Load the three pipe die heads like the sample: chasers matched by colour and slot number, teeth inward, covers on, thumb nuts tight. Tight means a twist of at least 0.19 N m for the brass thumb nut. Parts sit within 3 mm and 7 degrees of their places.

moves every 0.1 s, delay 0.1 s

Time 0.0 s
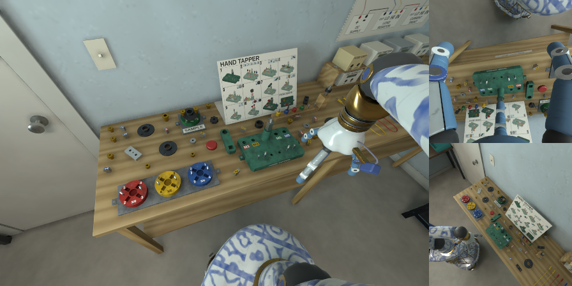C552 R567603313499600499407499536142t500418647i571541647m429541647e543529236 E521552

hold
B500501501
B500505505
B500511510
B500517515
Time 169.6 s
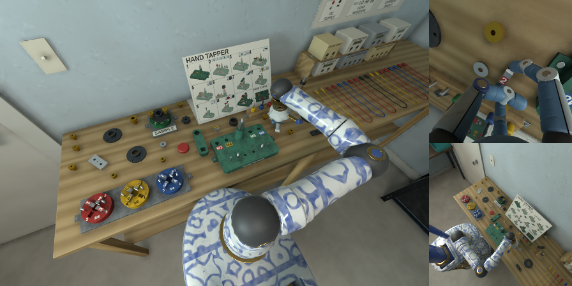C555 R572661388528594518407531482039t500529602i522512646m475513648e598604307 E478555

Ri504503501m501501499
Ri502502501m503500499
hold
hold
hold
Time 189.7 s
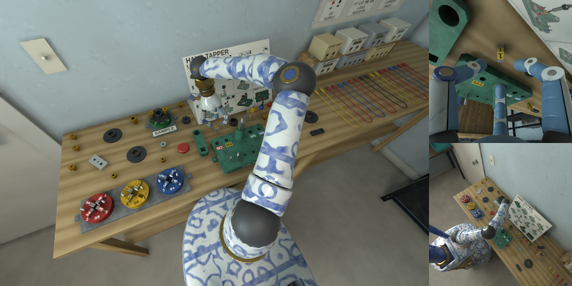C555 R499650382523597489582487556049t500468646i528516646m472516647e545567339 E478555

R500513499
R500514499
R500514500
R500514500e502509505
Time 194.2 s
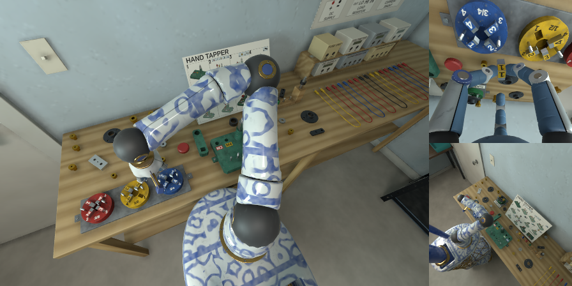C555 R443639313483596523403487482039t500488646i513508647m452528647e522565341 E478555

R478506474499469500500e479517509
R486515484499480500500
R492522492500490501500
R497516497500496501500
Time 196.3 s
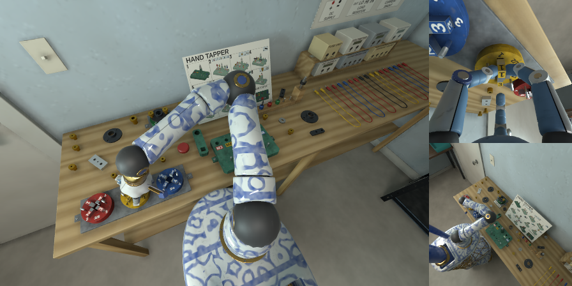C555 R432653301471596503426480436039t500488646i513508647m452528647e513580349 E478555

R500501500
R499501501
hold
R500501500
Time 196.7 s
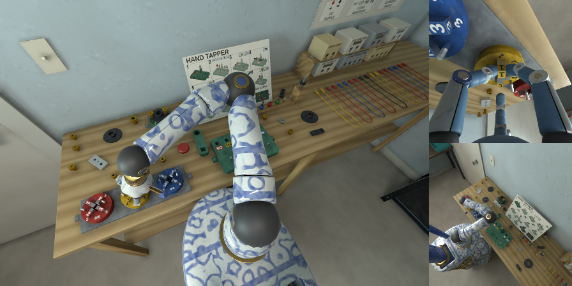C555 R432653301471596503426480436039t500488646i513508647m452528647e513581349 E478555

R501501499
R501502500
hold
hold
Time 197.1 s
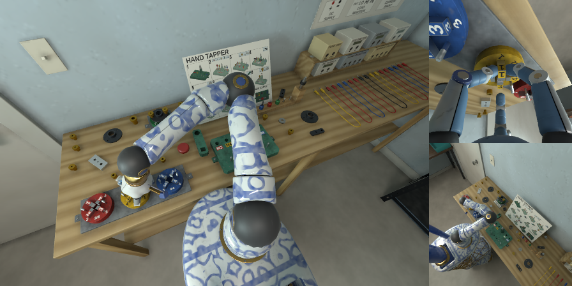C555 R432654301471596503426480436039t500488646i513508647m452528647e513581349 E478555

hold
R500503500
R500506500
hold
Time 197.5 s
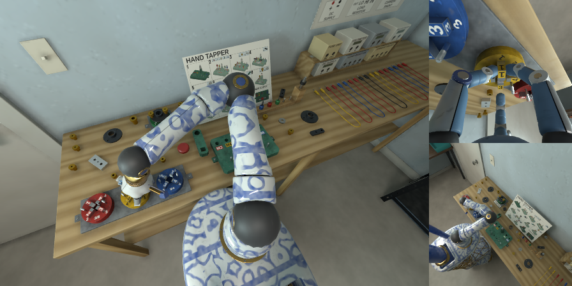C555 R432654301471596503426480436039t500488646i513508647m452528647e513581349 E478555

hold
hold
Rt500486500i508505500
Rt500490497i509505499
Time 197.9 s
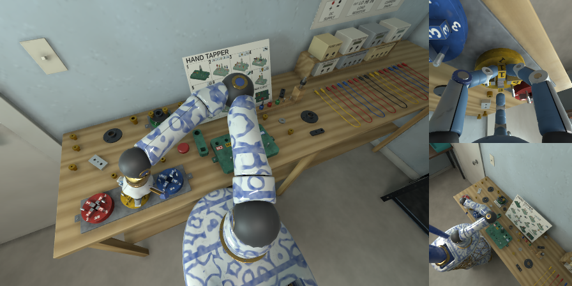C555 R432656301471596503426480436039t500488646i513508647m452528647e513581349 E478555

Rt500490497
Rt500489497i504502500
Rt500496502i500500501
Rt500500504i499499501
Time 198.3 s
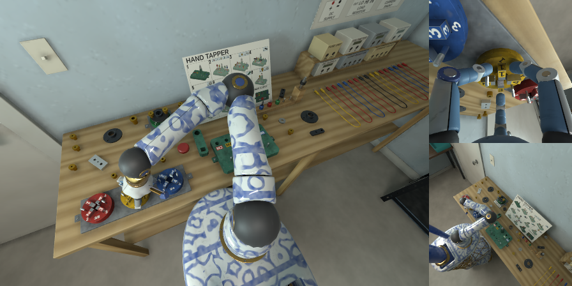C555 R432656301471596503426480436052t500478643i521513646m452528647e513581349 E478555

Rt500505504i498498501
Rt500509504
Rt500509503i499499500
Rt500506503
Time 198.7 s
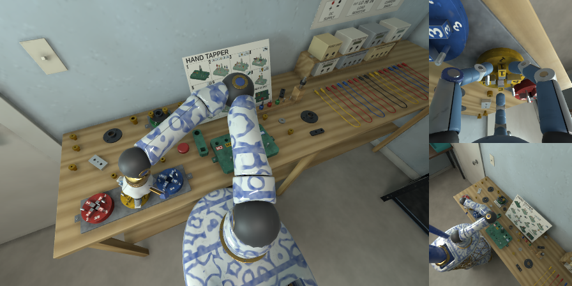C555 R432655301471596503426480436050t500480646i519511647m452528647e513581349 E478555

Rt500499502
Rt500489501
R499500499t500484499i505503500m519489501
R500488500t500476498i510506499m520488500
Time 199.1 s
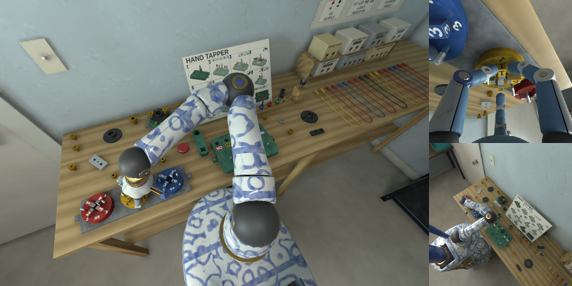C555 R432655301471596503426480436045t500486647i519511647m452528647e513581349 E478555

R501472501t500473498i513507500m513492500e507490496
R502454501t500487499i510506500e511485494
R505444502500501500500t500498501e514481492
R516447509500505499500e524482492
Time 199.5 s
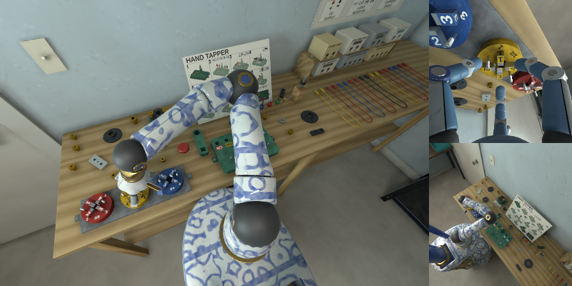C555 R432644301471596503426480436060t500458645i530517647m468518647e516577348 E478555

R530457518500510498500e536488493
R544473527499514498500e551496494
R554487532499517497500e560504493
R559496535499519496500e564510490
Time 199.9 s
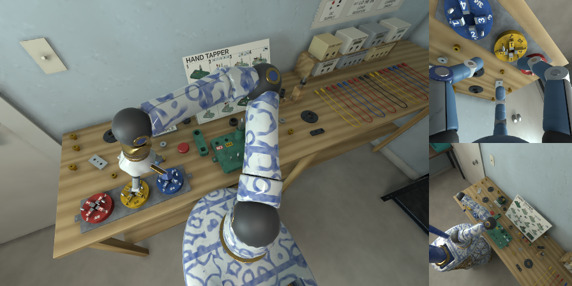C555 R444626308473596506418480446059t500462647i532519647m467519647e531572345 E478555

R560499536499519496500e564515485
R560500536499519496500e562517481
R560501535498519496500
R560500535498519497500
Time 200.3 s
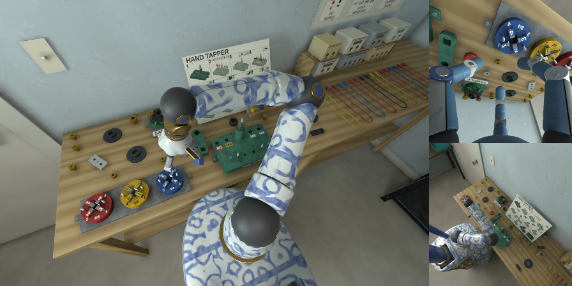C555 R468625324479597511406483470059t500462647i532519647m467519647e559578339 E478555

R561500535499518497500e551520468
R562500534499518496500e546508459
R562501534498519496500e540500454
R562500533498519497500e534493450
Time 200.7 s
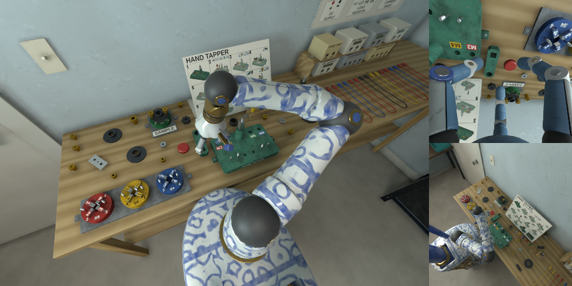C555 R491625337484598513401485493059t500462647i532519647m467519647e581586325 E478555

R562500534498519497500e526493455
R563500533498519497500
R563500532498519497500e513491465
R563500532498519497500e509489470
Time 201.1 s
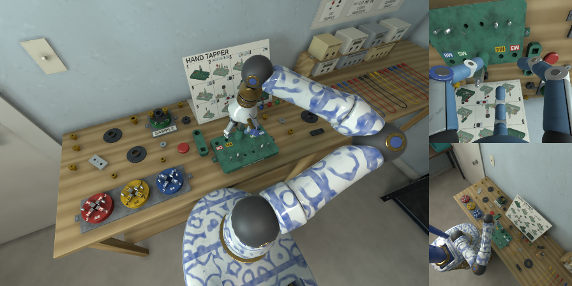C555 R520625353491599512403489523059t500462647i532519647m467519647e594585307 E478555

R563500532498519497500e506496481
R564500532498519498500e504501490
R563501532498519498500e502499494
R560504530498519498500e497488496
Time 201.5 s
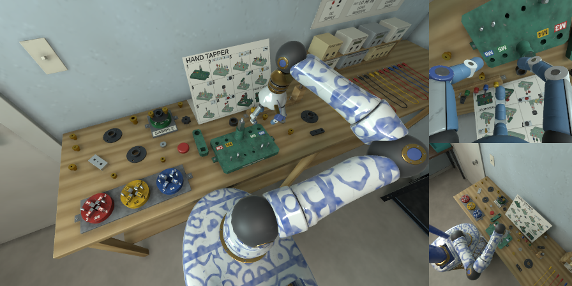C555 R546625367496599509413492549059t500462647i532519647m467519647e596584298 E478555

R556509528498518498500
R545524522499514498500
R532538517500510498500
R519541510500506499500e506520503
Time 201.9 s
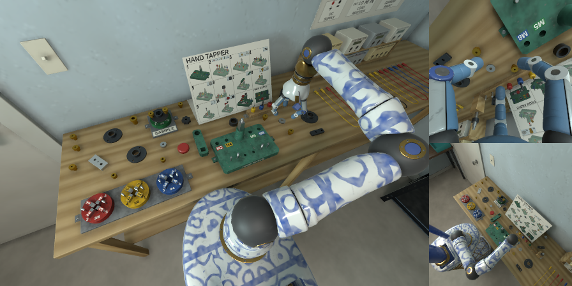C555 R568630378498600506427495569059t500462647i532519647m467519647e596582299 E478555

R509534504e506519501
R503520501501501499500
hold
hold
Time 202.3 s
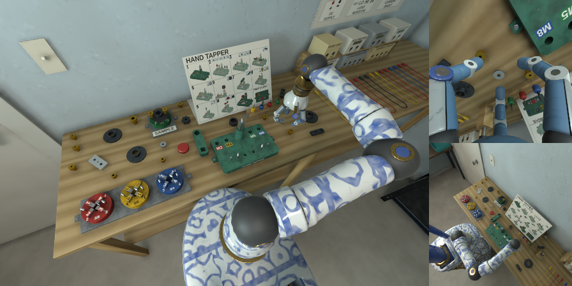C555 R573643381499600505431496572059t500462647i532519647m467519647e598589300 E478555

hold
B500499500
B500494500
B501486500
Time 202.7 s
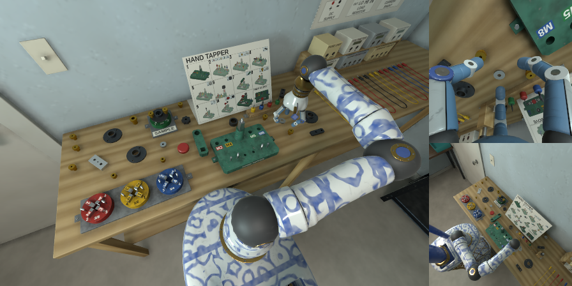C555 R574644381500600506431496573059t500462647i532519647m467519647e598589299 E478555

B501483500
B500489500
hold
hold
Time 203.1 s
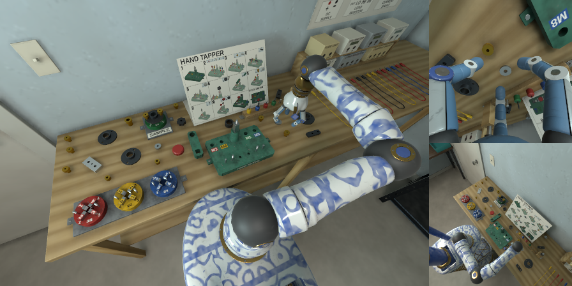C555 R573644381500600506431496573059t500462647i532519647m467519647e598589299 E478555

hold
hold
hold
R514500507499502500500
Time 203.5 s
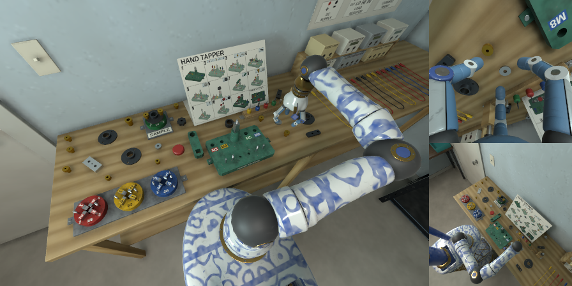C555 R574644381500600506431496573059t500462647i532519647m467519647e598589299 E478555

R530500516499504500500
R546500526498505500500e493506521
R556500531497507500500e488509531
R558502532497507500500e483509538
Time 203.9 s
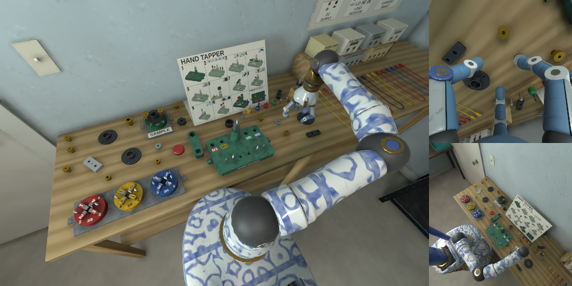C555 R585644387500600504435497576059t500462647i532519647m467519647e596590304 E478555

R553505529498506499500e479509540
R538514521499505498500e482511532
R524521513500504498500e489513520
R512515506
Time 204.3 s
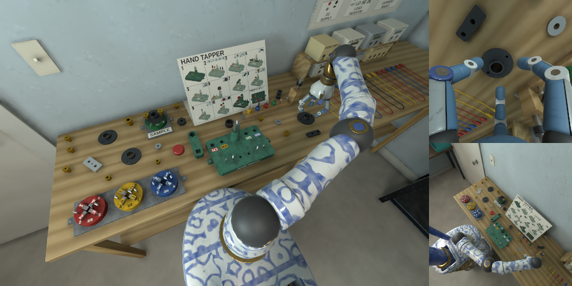C555 R607648400498600500442499582059t500462647i532519647m467519647e588595320 E478555

hold
hold
R500500500
hold
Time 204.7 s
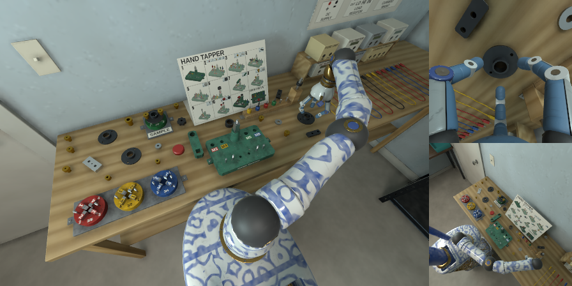C555 R609651401499600500443499582059t500462647i532519647m467519647e587597323 E478555

Re499493500
Re497486501
Re495482501
Re493480502
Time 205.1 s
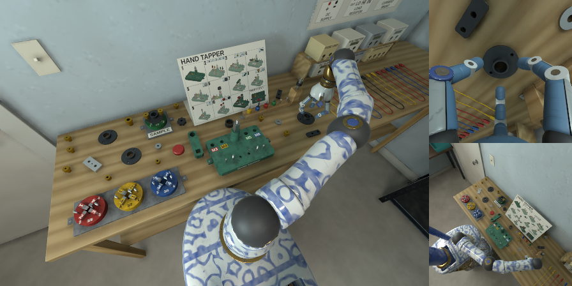C555 R609651401500600500443500582059t500462647i532519647m467519647e586594322 E478555

Re492481503
R499498501500499500500e490483504
Re491487504
R500499500
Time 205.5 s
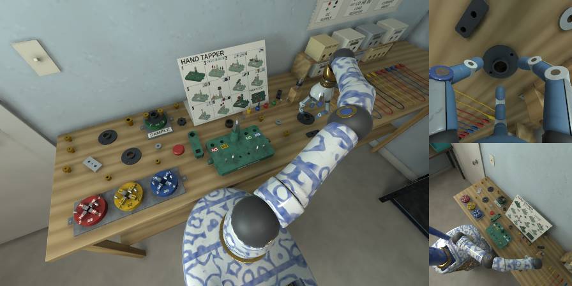C555 R609651401500600500443500582059t500462647i532519647m467519647e583586323 E478555

hold
hold
hold
R502508504500511500500
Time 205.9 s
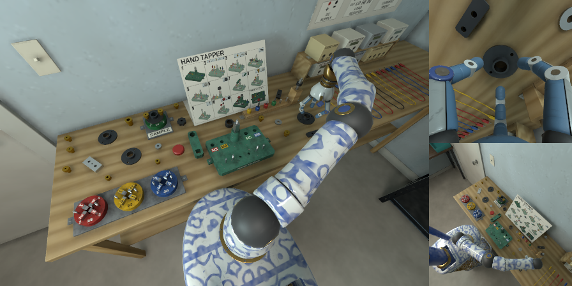C555 R609651401500600500443500582059t500462647i532519647m467519647e582585324 E478555

R504516508500521500500
R503520509500520500500
R502519505500514500500
R502516502501508499500
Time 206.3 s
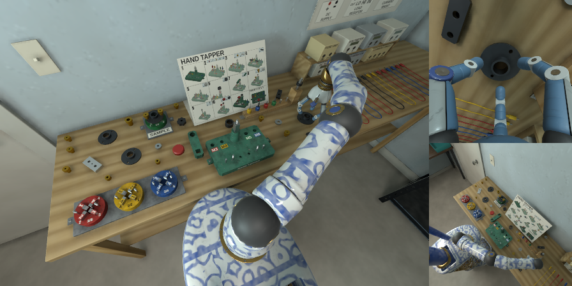C555 R610657404499600500464500593059t500462647i532519647m467519647e580589328 E478555

R501514501
R500509500
R500506500
R500503500
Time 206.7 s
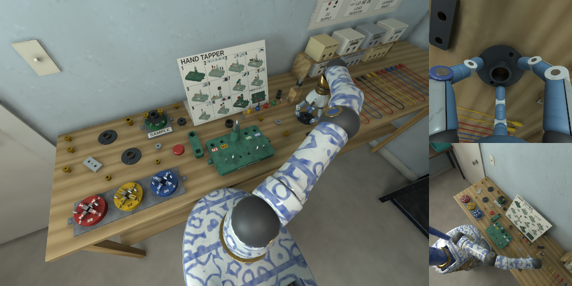C555 R610663404500600500468500595059t500462647i532519647m467519647e581591328 E478555

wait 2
Rt500503500i498499500m503498500
Rt500505500i496497500m505497500
Rt500505500
Rt500505500i496497500m505497500
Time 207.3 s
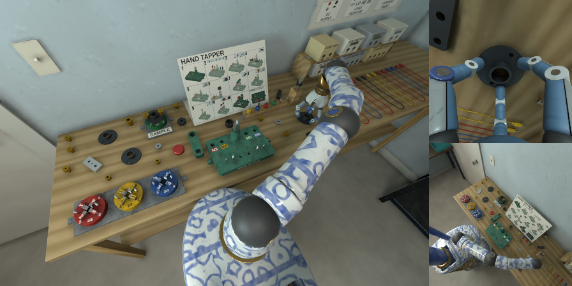C555 R610663404500600501468499595057t500463647i532519647m468518647e581592328 E478555

Rt500505500i496498500m505497500
Rt500505500i496498500m505497500
Rt500505500i496498500m505497499
Rt500505500i496498500m505497499
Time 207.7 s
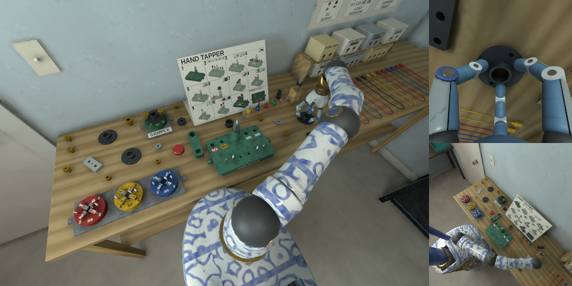C555 R610663404500600501468499595045t500470647i528516646m474515647e581592328 E478555

Rt500505500i496498500m505497500
Rt500505500i496498500m504498500
Rt500505500i496498500m500501500
Rt500500499i496498500
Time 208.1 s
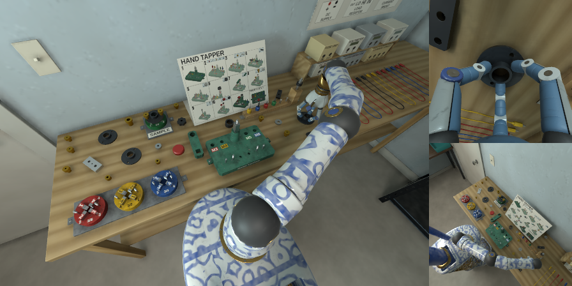C555 R610663404500600500468500595035t500476647i523513646m478512647e581592328 E478555

Rt500502499i499500500m502499499
Rt500509497i490494496m513492495
Rt500518493i482490491m522486489
Rt500523489i475485485m528483483
Ri475486485
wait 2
